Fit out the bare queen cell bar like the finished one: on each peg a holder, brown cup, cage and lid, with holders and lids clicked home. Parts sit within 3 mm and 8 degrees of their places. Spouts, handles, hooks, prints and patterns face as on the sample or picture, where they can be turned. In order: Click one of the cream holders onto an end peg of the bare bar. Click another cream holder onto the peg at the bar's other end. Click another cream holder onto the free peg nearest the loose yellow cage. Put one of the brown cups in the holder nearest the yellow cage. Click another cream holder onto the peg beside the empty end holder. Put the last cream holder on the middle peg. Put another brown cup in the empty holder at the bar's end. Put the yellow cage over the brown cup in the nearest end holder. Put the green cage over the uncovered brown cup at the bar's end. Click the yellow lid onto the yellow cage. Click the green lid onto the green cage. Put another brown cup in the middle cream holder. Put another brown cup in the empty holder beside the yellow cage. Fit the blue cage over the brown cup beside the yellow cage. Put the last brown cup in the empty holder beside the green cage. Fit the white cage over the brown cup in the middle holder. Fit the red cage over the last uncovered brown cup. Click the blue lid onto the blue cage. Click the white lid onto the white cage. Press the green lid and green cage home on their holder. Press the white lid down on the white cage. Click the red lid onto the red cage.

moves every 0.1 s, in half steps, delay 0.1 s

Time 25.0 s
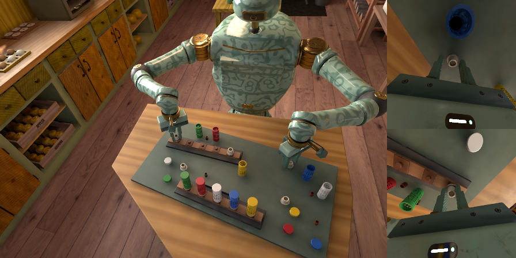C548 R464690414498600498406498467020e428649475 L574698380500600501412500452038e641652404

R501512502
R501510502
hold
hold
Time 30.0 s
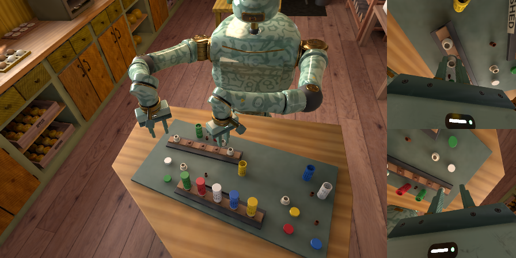C548 R453661395499600501405500468038e438629461 L509684398501600501412501452020e578639405

L487518504
L496506501
hold
R501498502
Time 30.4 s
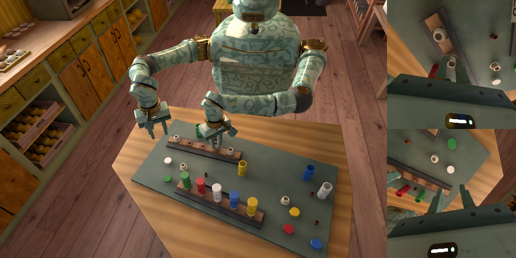C548 R453661395499600500405499468038e438629461 L505687399500600500412500452020e577640406

hold
L503506501
L503514501
L501516502
L501514502
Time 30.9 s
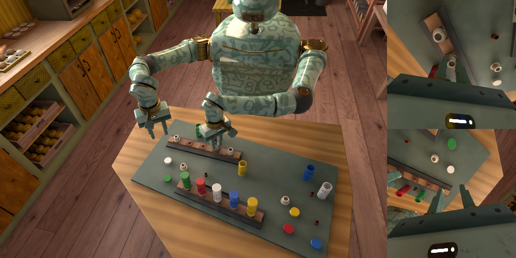C548 R453661395499600500405499468038e438629461 L506689399500600500412500452020e577642406

L501516502
L500524500
L500536500
L502546499
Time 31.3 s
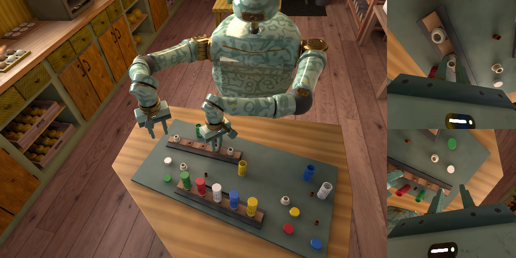C548 R453661395499600500405499468038e438629461 L506691399500600500412500452020e577643406

L502546499
hold
L503522501
L503506501
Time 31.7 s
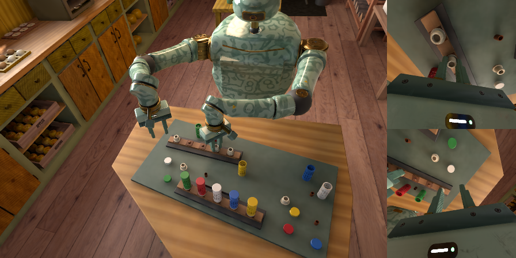C548 R454661395499600500405499468038e438629461 L506692399500600500412500452020e577644406

L503502501
hold
hold
hold
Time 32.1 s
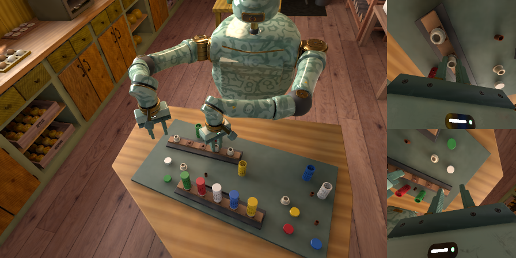C548 R453661395499600500405499468038e438629461 L506692399500600500412500452020e577644406

L501498502
L500496500
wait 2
L500498500
L500502500500500500515
hold
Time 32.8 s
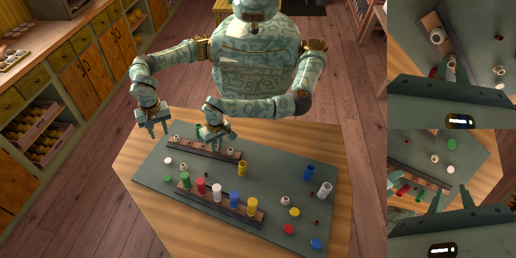C548 R453661395499600500405499468038e438629461 L505692399500600500412500452026e577644406

hold
L501500502
L501496502
L501482502
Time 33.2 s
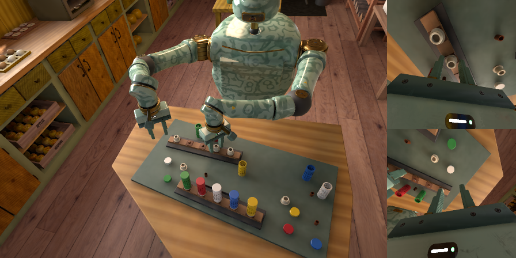C548 R453661395499600500405499468038e438629461 L505692399500600500412501452035e577644406

R504502499 L502466499
R516514491 L508458493497502499500
R533526479 L520460483497504499493
R559532461 L535466466497510497500
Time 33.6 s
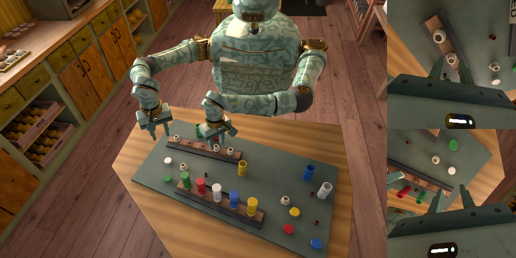C548 R457664392499600500405499468038e440630459 L507685397501600499412500453028e578639406

R578536448 L553470448495514497500
R570544457 L567476433492516496500
R547558471 L576482426491520497500
R523580487 L577486424490522495500
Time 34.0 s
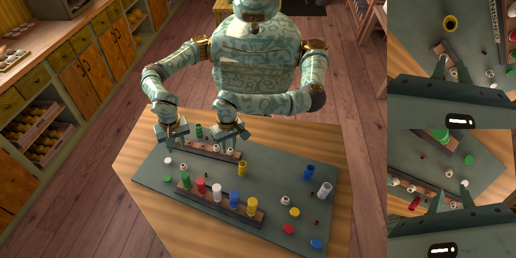C548 R470674383499600501405499468038e449636450 L520679384503600494407500464028e589637402

R507592496 L579492423490520495500
R501580502 L579496423489520497500
R501554502 L578502421489520497500
R501526502 L578506421489520497500
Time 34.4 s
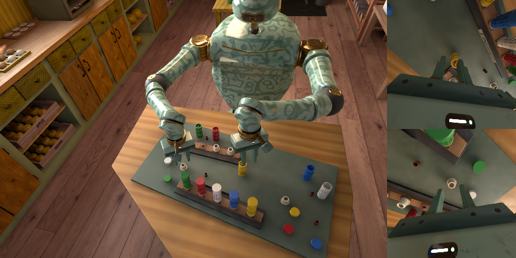C548 R471689383499600501405499468038e449645450 L535679369503599487403500477028e598639399

L576512422489520497500
L576518422489520499500
L579522423489522499500
L579524423489522499500
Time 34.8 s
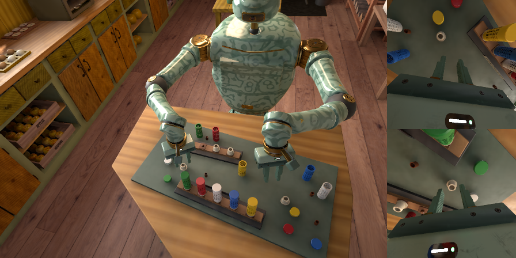C548 R471691383499600500405499468038e448648450 L553682350501598479400500494028e612647398

L576524422487520500500
L574524422487520500500
L575524424487520500500
L568522431490520501500
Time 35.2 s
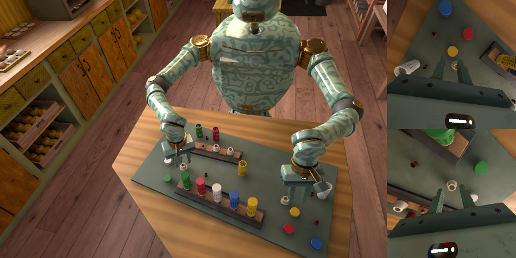C548 R471691383499600500405499468038e448648450 L567687335498596472400500508028e618652399

L557520440490516501500
L539518458492512500500
L523514474
L509506489498504501500
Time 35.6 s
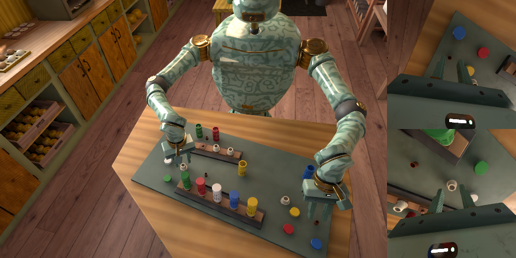C548 R471691383499600500405499468038e448648450 L579692324495594468402501518028e622655400

hold
L499498503498500501500
hold
L500500500
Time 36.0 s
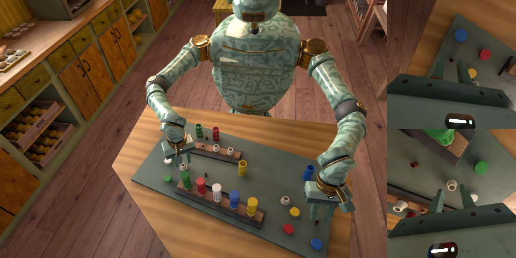C548 R471691383499600500405499468038e448648450 L579692323494594467402501519028e623656400

hold
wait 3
L499496503
hold
hold
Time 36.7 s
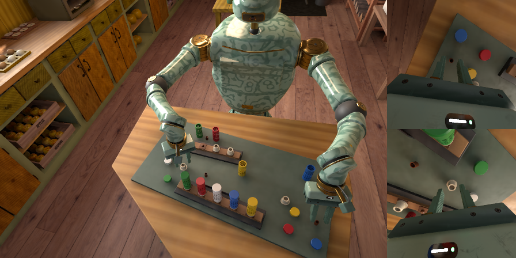C548 R471691383499600500405499468038e448648450 L579692323494594467402501519028e622656400

hold
R501508502 L501506502
R499516503 L501512502
R498522501 L501516502
R500524500 L501516502
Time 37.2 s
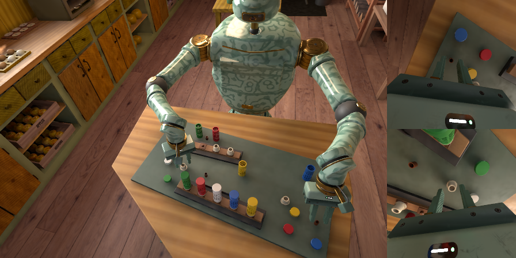C548 R471693383499600500405499467038e448649450 L579694323494594467402501519028e623657400

R501520502 L501512502
R501512502 L501508502
R501506502
hold
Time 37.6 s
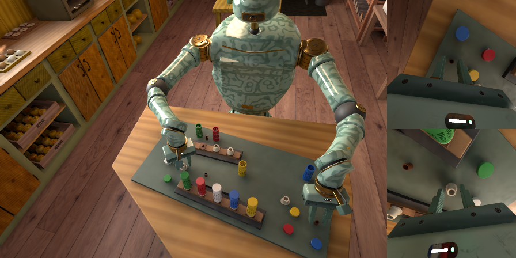C548 R471697383499600500405499467038e448651451 L579697323494594467402501519028e623658400

hold
hold
R500498500500500500478 L500498500500500500480
hold
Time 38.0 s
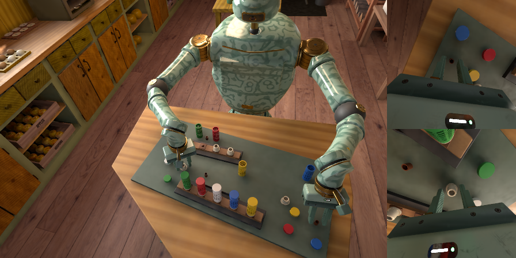C548 R471698383499600500405499467020e449652450 L579697323494594467402501519011e623658400

hold
hold
R501484502500500500495 L496486508500500500497
R501462502 L490466516
R501432502 L478446530
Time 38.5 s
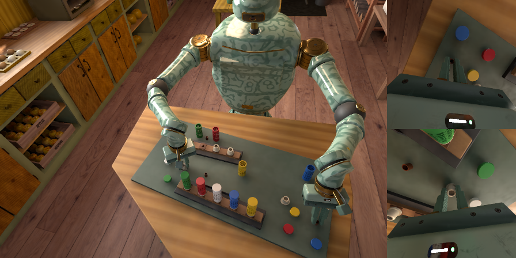C548 R471696383499600501405499467020e449650450 L578695324494594467402501519010e623657400

R501406502 L461438550
R501394502 L447442565
R501392502 L436452576
R502404512500498500500 L431462582
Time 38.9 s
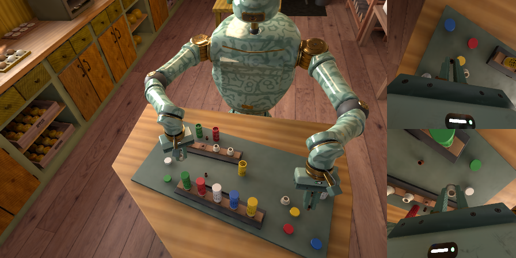C548 R471676383499600500405499468020e450636449 L569683335494594466402501519010e623653399

R502424527500494500500 L428468585
R500448552500488500500 L428472585
R500468582500480500500 L428476585
R500484588502478499500 L428482585
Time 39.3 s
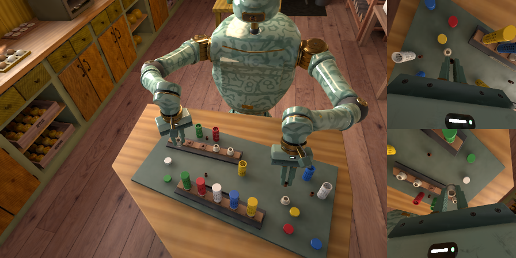C548 R471662388499600500407499463020e447629452 L556677350494594466402501519010e620650399

R501496571502482499500 L429486587
R502500541502490499500 L430494585
R501502516502496499500 L429498583
L427504583
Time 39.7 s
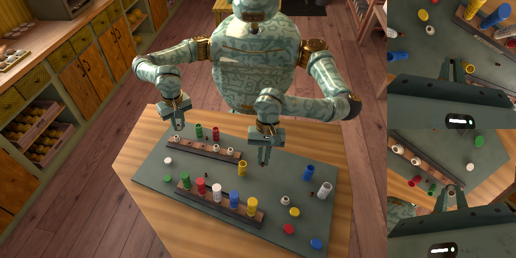C548 R471660402499600499412499452020e438628462 L541675368494594466402501519010e612644398

L430512585
L434520579
L440524571e442506510
L455524556
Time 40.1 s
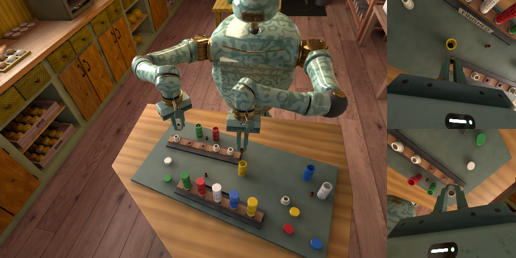C548 R471661403499600500413499452020e438628462 L525678387495594467402501519010e597641399

L470524539
R503498501 L483516520
L494508508
hold
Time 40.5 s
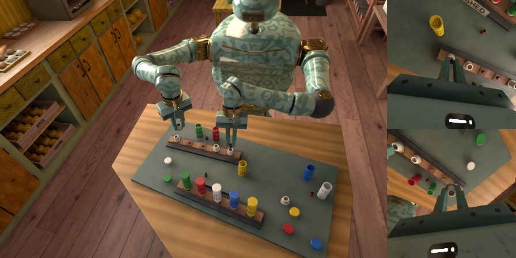C548 R471661403499600500413499452020e438628462 L519682394494594467402501519010e592643400

hold
hold
L501498502
L501500502
L501506497
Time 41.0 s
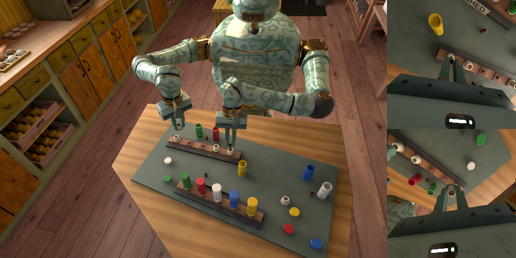C548 R471661403499600500413499452020e438628462 L519682394494594467402501519010e592643400

L501514496
L501516497
L502514499
L502518499
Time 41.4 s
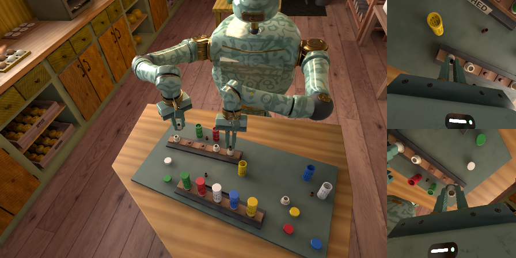C548 R471661403499600500413499452020e438628462 L519685393494594467402501519010e593645400

L500524500
L500522500
L500522500
L500522500
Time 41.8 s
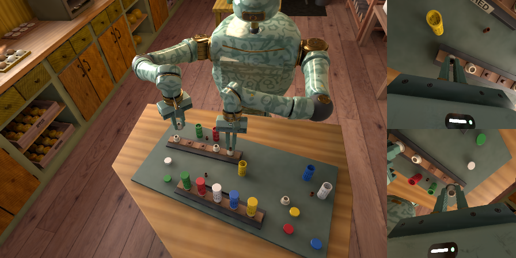C548 R472660403499600500413499452020e438628462 L519687393494594466402501519010e593647400

L500520500
L500510500
L501502502
L501500502
hold
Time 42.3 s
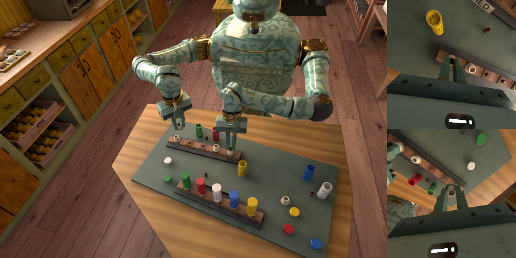C548 R471661403499600500413499452020e438629462 L519687393494594466402501519010e593647400

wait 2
L501496502
hold
L501494502
hold
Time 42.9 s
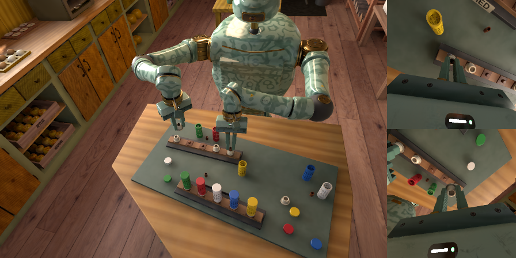C548 R471661403499600500413499452020e438628462 L519687393494594467402501519010e593646400

hold
hold
L501490502
L501484502
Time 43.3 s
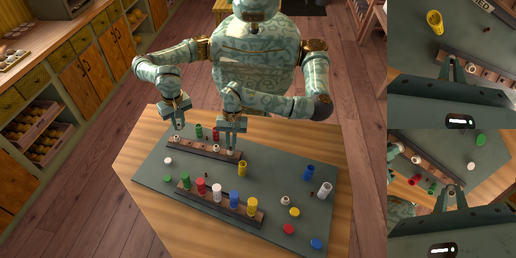C548 R471661403499600500413499452020e438628462 L519686393494594467402501519010e593646400

L501490502
L500506500
L500520500
L500524500
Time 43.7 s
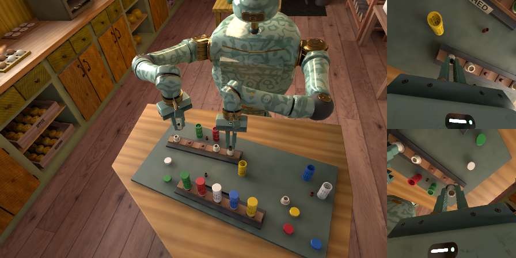C548 R471661403499600500413499452020e438628462 L519687393494594467402501519010e593646400

L500520500
L500520500
L499522498
L500520500
L500510500
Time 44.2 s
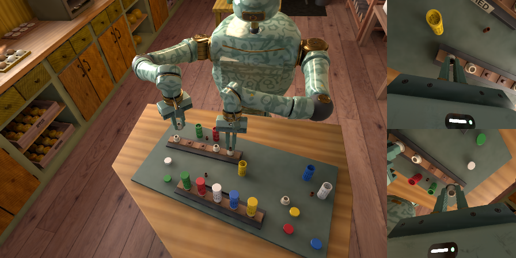C548 R472660403499600500413499452020e438629462 L519687393494594466402500519010e593647400

L500502500
L500500500
hold
hold
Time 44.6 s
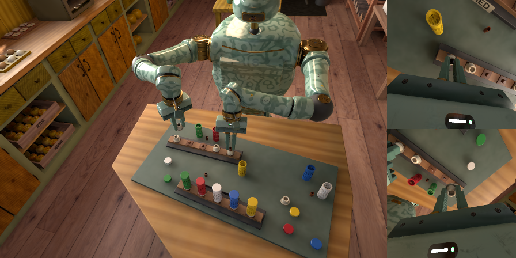C548 R471661403499600500413499452020e438628462 L519687393494594467402501519010e593646400

hold
L501498502
L501496502
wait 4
L501498502500500500515
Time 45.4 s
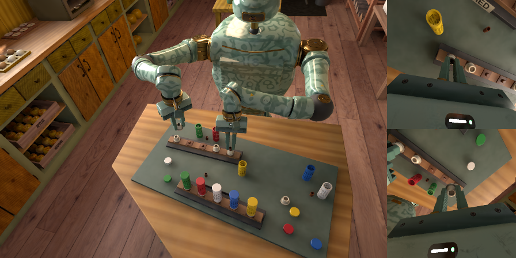C548 R471661403499600500413499452020e438628462 L519687393494594467402501519010e593646400

hold
hold
hold
R507502508 L502492499e500504500
R519510519 L503480497
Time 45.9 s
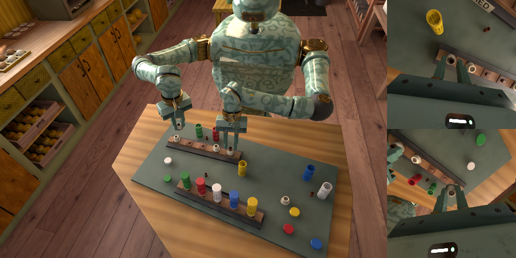C548 R471661403499600500413499452020e438628462 L519687393494594467402501519025e593646400

R527520527 L511470488
R528530531 L525466473502500499500
R522544524 L540472454506500498512
R512558511 L555476433506500498500
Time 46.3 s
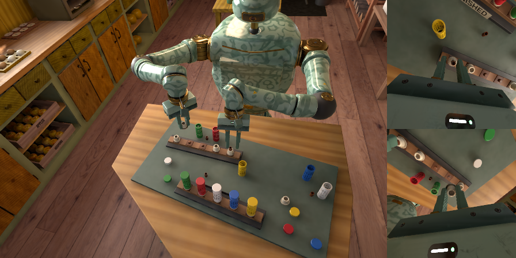C548 R477666408499600500413499451020e435632464 L523681389495595468402501519025e598643399

R503566503 L564484422508500500500
R501568502 L569492418508500500500
R501562502 L570500415508500498500
R500552500 L572510415508500498500
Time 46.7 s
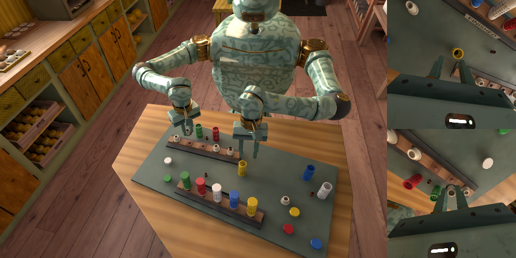C548 R478680409499600500413499451020e434642464 L536678372495596474402500519037e609645398

R500536500 L572518415508500498500
L570522415508500498500
R501502502 L566526421506500498500
L560536429506498498500
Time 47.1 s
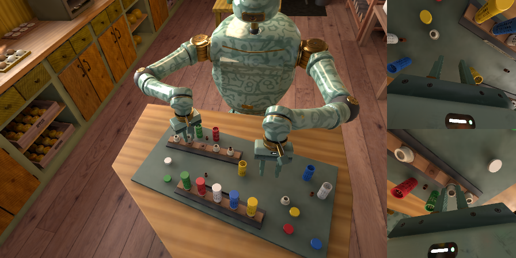C548 R477686409499600500413499451020e434646464 L551682354497598480402501520037e614650398

L548542445504498499500
L530540463502500499500
L515528481
L505512494
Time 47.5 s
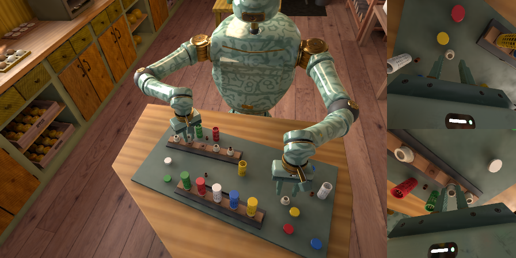C548 R478686409499600500413499451020e434646464 L560691343497599484402500519037e614654399

hold
hold
R501506502 L498506501
R501512502 L498516501
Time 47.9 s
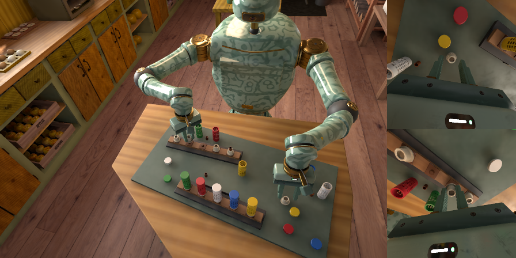C548 R478686409499600500413499451020e434646464 L560691343497599483402500519037e615654399

R500514500 L498522501
R500514500 L499524503
R501516502 L501518502
R501522502 L501512502
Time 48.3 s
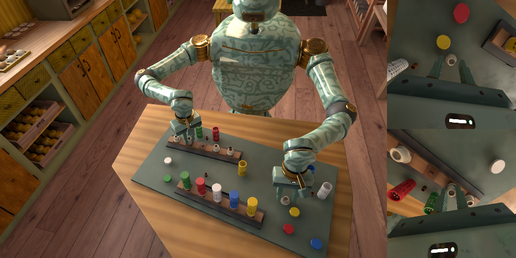C548 R478689409499600500413499451020e434648465 L560696343497599483402501519037e615657399

R499536503 L500506500
R499546503
R499550503
hold
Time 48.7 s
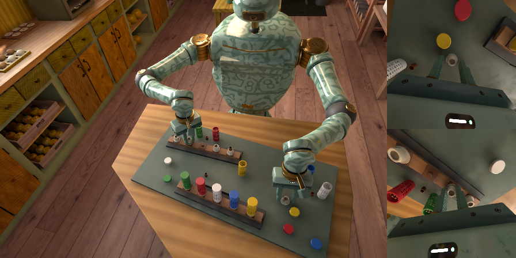C548 R477691409499600499413498452020e434650465 L560697344497599483402500519037e615658399

R501520502
R501504502
R503500501
hold
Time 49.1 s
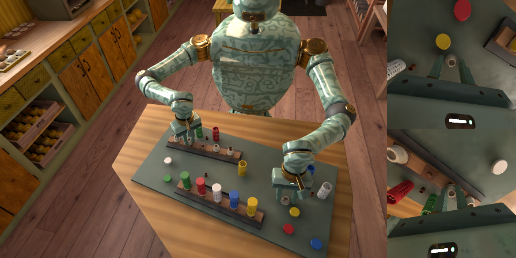C548 R477691409499600500413499451020e434649465 L560698343497599483402501519037e615658399

hold
hold
hold
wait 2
L502502499
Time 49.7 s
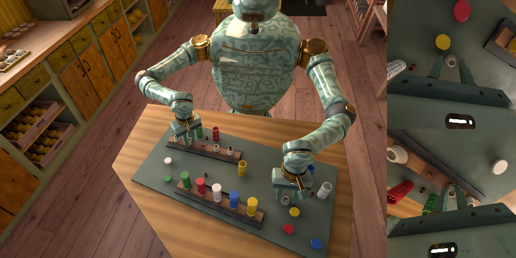C548 R477691409499600500413499451020e434649465 L560698343497599483402501519037e615657399

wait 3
R501496502
hold
R501494502
hold
hold
R501498502 L501498502500500500479
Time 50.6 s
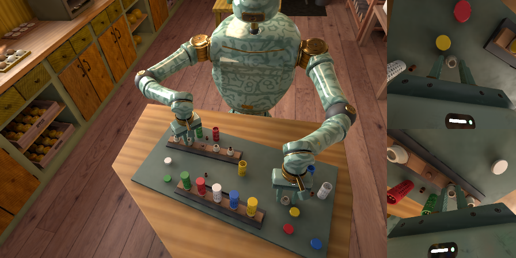C548 R477691409499600500413499451020e434649465 L560698343497599483402501519037e615658399

R501500502500500500515
hold
L501500502
hold
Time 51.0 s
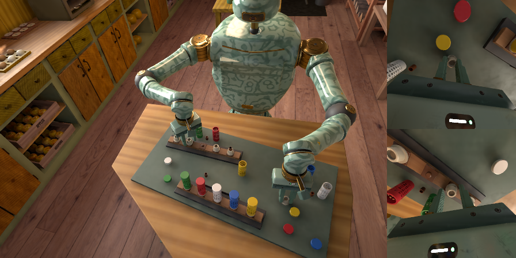C548 R477691409499600500413499451035e434649465 L560698343497599483402501519020e615657399

R500496500 L499496503500500500495
R500474500 L494478508500504500500
R501446502 L482456516500508500500
R501418502 L464438532500516500500
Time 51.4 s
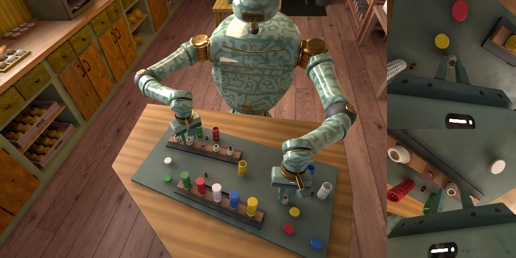C548 R477686409499600500413499451035e434645464 L558693344497599483402500522020e614655399

R501404502500500500492 L446432548500524500500
R497408505500504500500 L434440563500530500500
R493422511500510500500 L423452570500532500500
R483440518500518500500 L420462573502534499500
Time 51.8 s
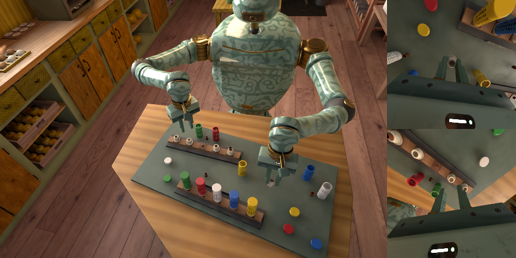C548 R477667410499600500411499454027e435632465 L545681356493598484409501541020e609649398

R475452527500524500500 L418470574502536499500
R469468535500530500500 L418478574501536502500e447496506
R466478538500536500500 L419486571501534502500e444502509
R464486538502538499500 L420494573500534500500
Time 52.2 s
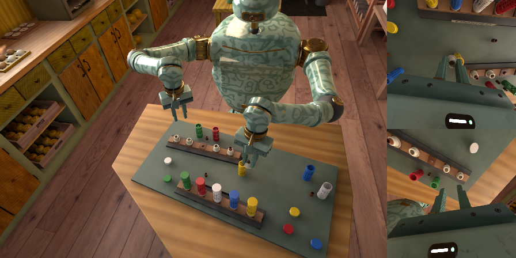C548 R471660415499600499404499471027e432626470 L530676370490599486421500561020e601647399

R464492538502538499500 L422500572500536500500
R464498538500536500500 L420504573500536500500
R464502538501536502500 L420510573501536502500
R467504535501534502500 L420516573501534502500
